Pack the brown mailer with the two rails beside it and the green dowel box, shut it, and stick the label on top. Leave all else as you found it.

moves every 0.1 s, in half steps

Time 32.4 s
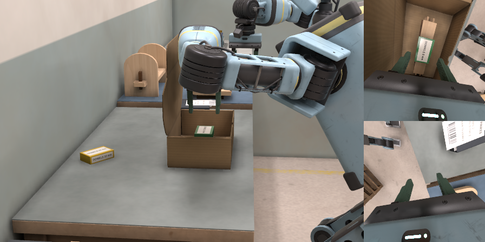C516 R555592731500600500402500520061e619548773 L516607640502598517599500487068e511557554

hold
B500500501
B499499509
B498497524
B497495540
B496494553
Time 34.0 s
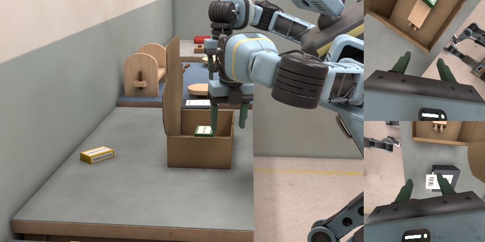C516 R532592698500600500402500481061e575548761 L530607599496598517597500526068e558557518

hold
hold
R474474496494508501500 L475468492502508501500
R445448493486518501489 L449436486504516501497
R432438492482520502500 L437422481504518501500
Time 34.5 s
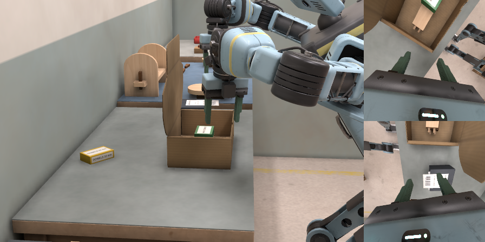C516 R528588698499600497401499486061e574546760 L526602598496598519598500522068e558555518

R431438495483520504483 L437420479503516503485
R429442495484520502500 L435418479503514505500e487482516
R424450492483520498500 L433420480505518505489
R417470490483520496500 L427430481505522503500
R419490491483518496500 L418440485504526501500
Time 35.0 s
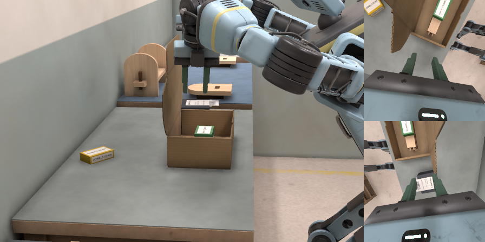C516 R506573696497598479400499507040e567544749 L506578592497597524600502503040e554549524

R450500496489512499500 L411464498503526497500
L411484508501520496500e449488566
L446496507500510498500e466500544
L482502502500504500500e487502516
hold
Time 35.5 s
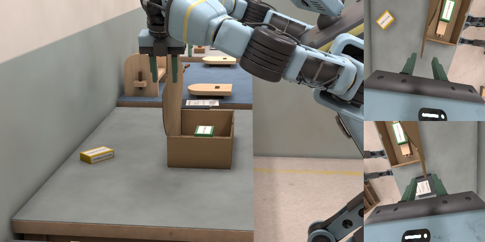C516 R500573696497597474401500513040e564545746 L489573592504597526599499487040e545547536

hold
R499516496500500500497 L499518504500498500497
R500534490500500500492e499508504 L498536509500498500493
R500550485500502498500 L497550511
R502552483500504498491 L497554513500498500490
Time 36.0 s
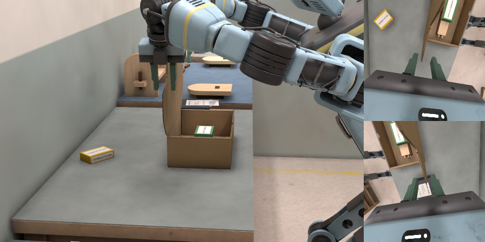C516 R500579694497597474401501513032e564547747 L488580594504597526599499488033e544549535

R503540487500510500500 L500544510500492500500
R506522492500520500489 L505524505500482500489
R511508495500532500500 L511510501500470500500
R515502494500540500496 L515502502500460500496
R517500494500546500500 L519500501500452500500e516502480
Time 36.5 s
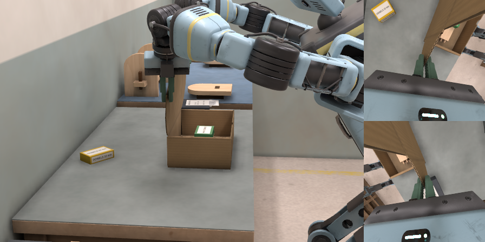C516 R502585691492597476407501536006e566548750 L490587595498597526600499509007e547551531

R518500491500552500497 L521498503500448500497
R520500489500554500500 L522498505500446500500
R520500491500554500505 L521500503500444500505
R520500489502554500500 L520500505500444500500
R519500485501554498500e506472492 L521498511500446500500
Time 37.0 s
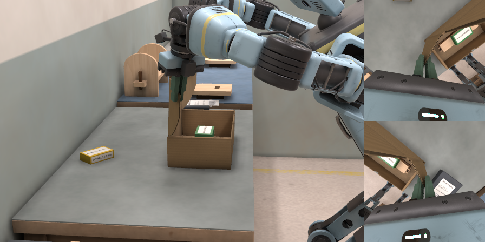C516 R507585688480597483435500576006e569544753 L496587597486597522583499556007e551549527

R516500482500554498500e503470487 L520498516500446500500e501490504
R513500478500554500500 L519498518500446500500e496490509
R513500476500554500500 L517498518500446500500e493486514
R511500477500554500500 L515498519500446500500
R506498476502554500500 L512498522500446500500
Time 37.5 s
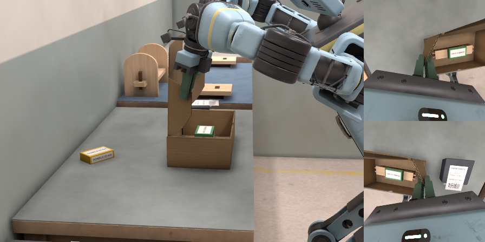C516 R511585682475597494480501598005e569537748 L501587602477597512545500589007e550546529

R504500476502554500500 L512500522500446498500
R502500475500552500500 L508500523500446500497
R500500475500552500500 L506500523500446500500e482480535
R498500476500554500500 L503500522500444500505e479484540
R495500479502554500504 L501500522500446500508e482480542
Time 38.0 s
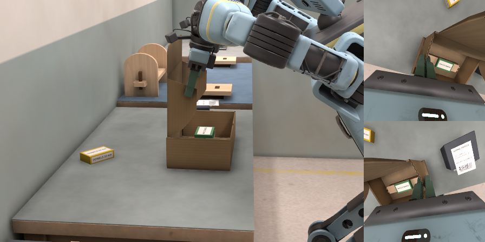C516 R511585676476597506525500597007e566532736 L503587608475597500501500600003e546540538

R494498483502550500500 L499500521500450500500e483482539
R495498489500542500540 L498498515500460500537
R502494508500518502500 L500494494500482500500
R511488526500494500535 L503486472500506500535
R514468532500484500500 L505468464500516500500
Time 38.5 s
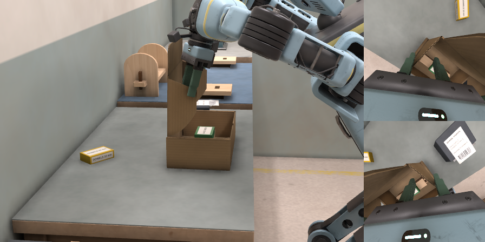C516 R511584676479597514553500585054e565530732 L503585608476597492470500596054e545537541

R513452528500486500500 L507452469500514500500
R509452520500490500500 L505452478500510500500
R505464513500494500500e505502513 L503464487
R501480506e498510507 L500480494
hold
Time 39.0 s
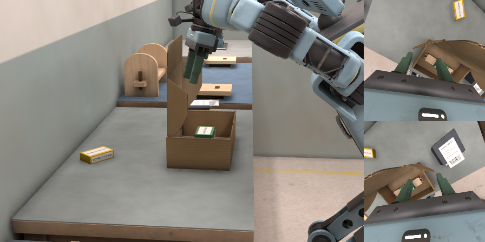C516 R513573681477597512546500589060e568528737 L504575603475597494478500598060e549534537

hold
hold
R501498514492504492500 L500502469499526504500
R500498527483510482500 L500504440500550506500e534540432
R498498525480512478500 L499506436501560506500e538550429
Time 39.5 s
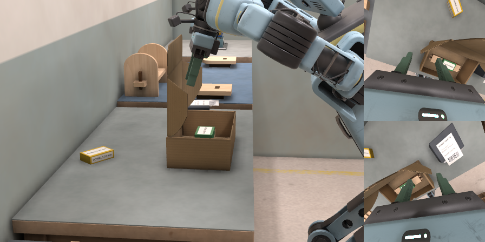C516 R513573684486599505550503586060e568530740 L504575595472596501502500600060e553538530

R497498519481510480500 L496510450501564506500
R496500517479512481500 L493512465504564507500
R495500514478512479503 L492512477508564508503
R494500510480514478500 L491514488510564508500
R491500506480514478500 L488514495512564507500
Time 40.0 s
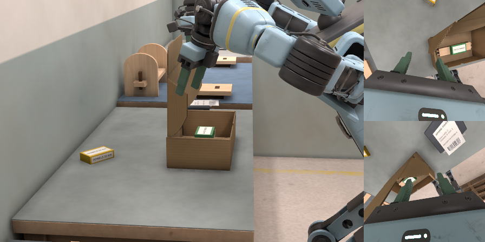C516 R512573688504599487560508580063e567536744 L502578587472593522554496584063e562550517

R489502507481514480500 L489514499513564509500
R489504505481516480500 L490514502515562509500e505532488
R488504503481516480500 L491514506516560506500
R488506501481516480503 L490514509517560504500
R485508500481514480500 L490514509519560503500
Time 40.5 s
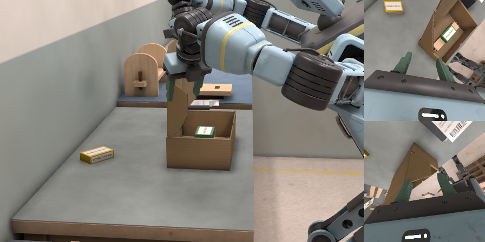C516 R509574689520591465574509567066e564543743 L499583589490585551594491534063e563557514

R485512498481514480500 L490516511521560503503
R484518496480514478500 L490514511521560501500
R483522496480514478500 L490514511521562501500
R483528496479514481500 L491516513522562499500e447520542
R482534494479512481500 L489518515524562496500
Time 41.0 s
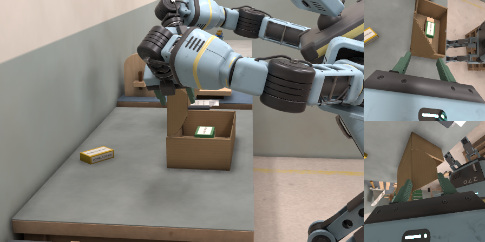C516 R504580688531577445583506555066e559552741 L497587591525572564596490475066e553560522

R482538494478512479500 L488518517524562496500
R482542492479512481500 L483518521524560498500
R483542490477512483500 L472520536525552502500
R486536485480512486500 L466520552524540504500
R497518470488508493500 L487510555514522505500
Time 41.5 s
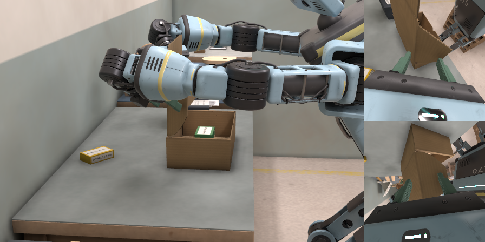C516 R500590685535559428589502545066e556564738 L490592601555558560573501432066e535565545

R509500452 L515498550
R517492444 L530492544500500502500
R517494446500500502500 L529494542500500502500
R518500458500500510500 L528500536502500510500
R523504469503500520500 L531504525503498520500
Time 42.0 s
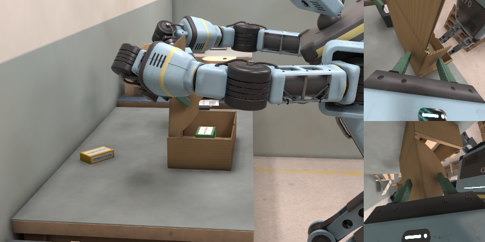C516 R503590673533560427589505545066e557565739 L497591612553560560572505431066e536565544

R530508480504500532500 L535508508504498532500
R534512489504500540500e540484568 L534512498506500540500
R536516495504500542500 L534516496508500541500
R534520496506500542500 L532520496508500541500e550498438
R530522495506500542500 L530524497506500542500e550492444
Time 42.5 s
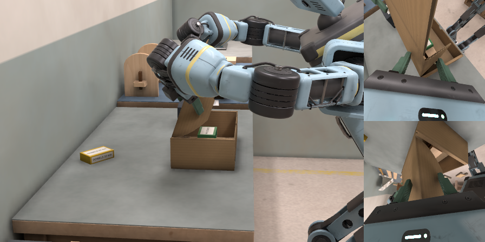C516 R513594669507573431581537546066e566561755 L506595612526572564565537433067e547565527

R528526495504500542500 L530528497504500542500e551494448
R526530498504500540497 L528532497506500542500e552502452
R524526496506500540509 L524530496506502540500
R518524498505500530500 L517524496503502530500
R512514497503500520500 L512518497503500520500
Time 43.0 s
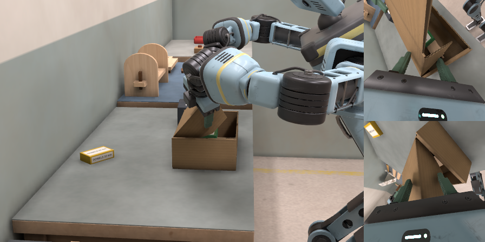C516 R519601669481573435564560548066e575560765 L512602611500573568547560435067e560565515

R506508499 L506510500
R501502498500500502500
hold
hold
R503486514
R508470525498500499500
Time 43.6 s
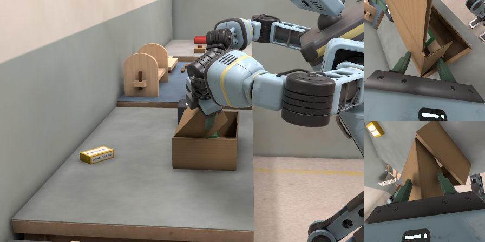C516 R519600670479574436563561549066e577560767 L513602611498573569546561436067e562566514

R518454531483500496500
R528448528467498494488
R534450520452498491500
R536452512442496490477
R537452507435496489500
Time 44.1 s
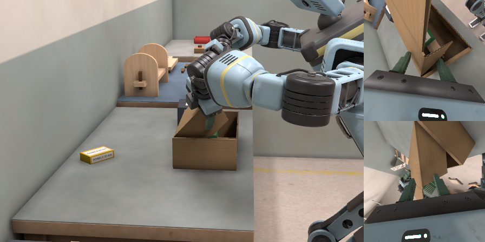C516 R527587676484549414566570528040e589569777 L513602611498573568546561436067e562566514

R535452510434498490500
R538450513435498489500
R539450517442498490500
R526468512464498495500
hold
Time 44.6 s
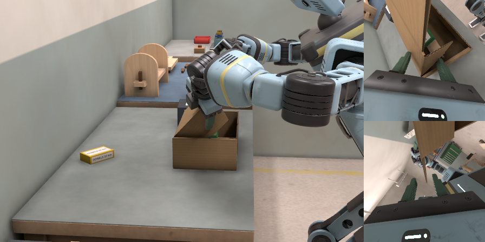C516 R537575679488501401571570492040e602587782 L513602611498573568546561436067e562566514

hold
hold
R499500480500500498500
R498498459499500496500
R496498443499500496500
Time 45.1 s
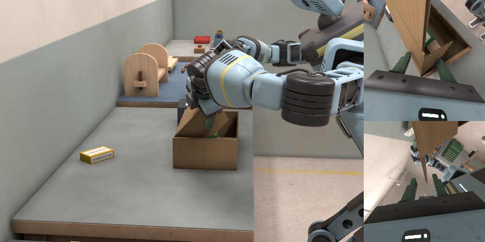C516 R536575675488500401572569492040e599587781 L513602611499573568546561436067e562566514

R494498442499500496484
R497498462
R499500488
hold
R500500502500502500476
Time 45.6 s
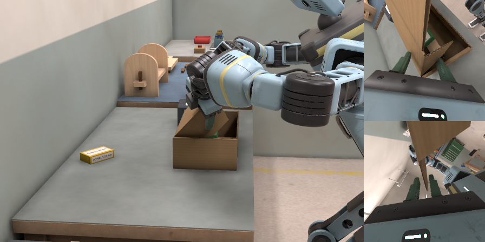C516 R536574667489500401573567491024e593587777 L513602611499573568546561436067e562566514

L500498498
R502502500501500504500 L500494494
R508510500503500522500 L501478479
R514518499504500542500 L500458467
R518524498505500552500 L493442473497490497500
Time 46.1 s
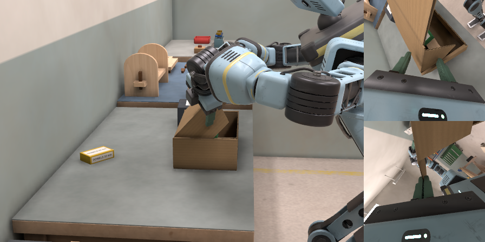C516 R537576667488500401565575492002e594590778 L513599608499573568546561436066e564565512

R516526498506500556500 L488436486494478491500
R512526499506500558500 L491436506493472489500
R510526500506500558500 L495442522493470489500
R510526498506500556500 L505454536495470489500
R508526498506500556500 L517466545499472488500e480482517
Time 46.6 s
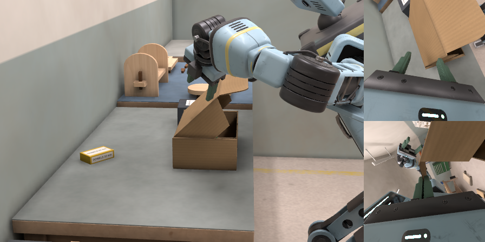C516 R541583666488500401514599498002e598599777 L512582610489577562567552447066e562557515

R506526499506500556500 L527480551501474489500e482484517
R504526499506500556500 L532490552501476489500
R502526500506500556500e510530491 L536496555504478491500
R498526500506500556500e508530490 L539502558504480491500
R496524499506500556500e507532488 L539510556502480491500
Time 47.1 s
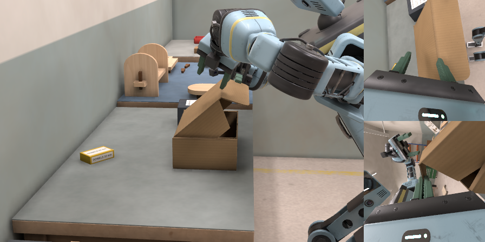C516 R542590666488500401468595504002e601607774 L520579623483577561580547463066e557551521

R494524500506500556500e509534485 L540514554502480491500
R494524500506500556500e508534484 L540518554502482493500
R492522500505502554500e508532484 L540522552502484493500
R492516500503502545500e505524486 L539524548500484494500
R494510500502500532500e503518489 L536526547500484494500
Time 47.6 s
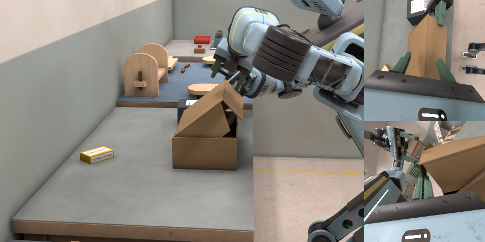C516 R540597666488500401424565509002e602615770 L532584639478578558589541479066e550545531

R498504500500500518500 L534528545500484494500
L529526540500486494500
L516516525501490498500
L506506507502496500500
hold
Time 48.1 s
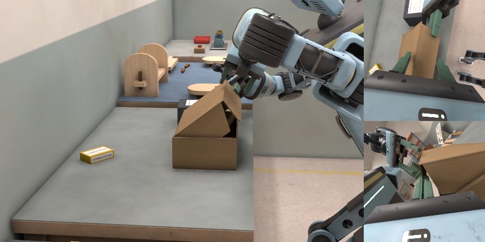C516 R540597666488500401420559510002e603616769 L538589647474578556592538489066e544540540

hold
L495512503
L487526505
L487530505e487520507
R500498500499500502515 L488526503500498500500e489520505
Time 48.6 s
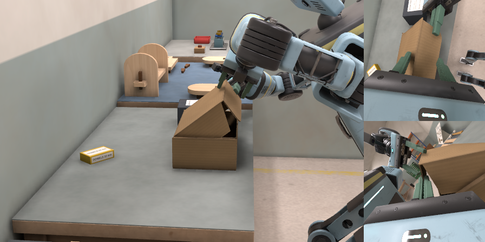C516 R540597666488500401420559510002e603616769 L535593648474578557592538489066e543543541

R506496499 L494518501
R507494502500500500510
R508494525
R504496550 L498502500
R480500561508496500500
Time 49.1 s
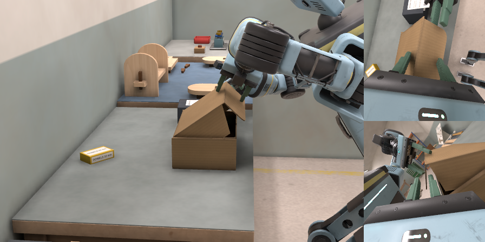C516 R541596672488500401420559510022e607615772 L535595648474578557592538490067e542544541

R450502556516492500500
R419506539521490501500
R400514519526488504495
R392520504528488512500
R391528494527490516496
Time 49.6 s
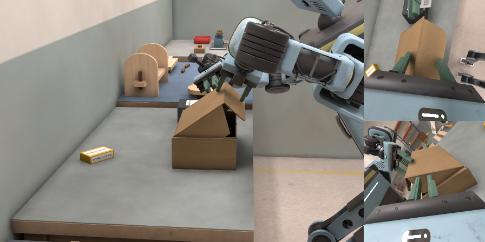C516 R520598681497520402416553513017e588608766 L535595648474578556592538490067e542544541

R393538485527492518500
R396544479528492522497
R402554473529492524500
R415564466531490523500
R451578459533484518500
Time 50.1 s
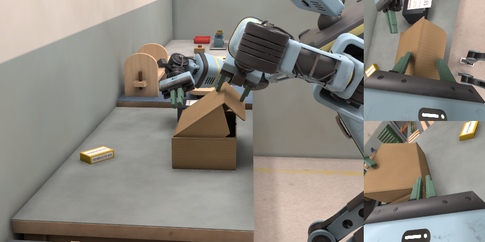C516 R493611675501544410407533515010e565600746 L535595648474578556592538490067e542544541

R485582456532482513500
R500556473520488507500
hold
hold
R500500500
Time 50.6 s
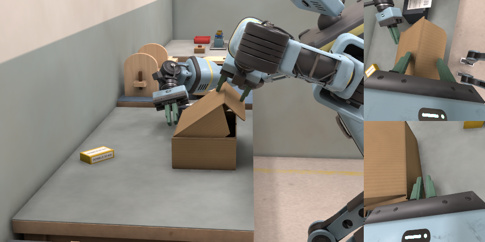C516 R491623669506557418404525511010e561598738 L535595648474578556592537490066e542544541

hold
R508502498
R514502497 L498502500
R516502496 L490510502
R514502497 L483518506
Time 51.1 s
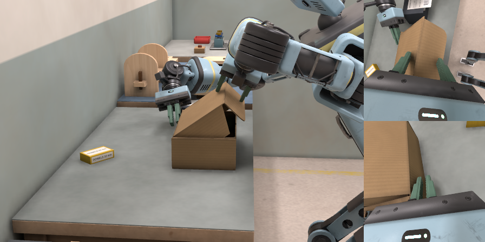C516 R494623668505558418404525512009e562599740 L534596648474578556592538490067e542544541

L477522508
R506504499 L475520506
L476520504
L480516503
L486510501
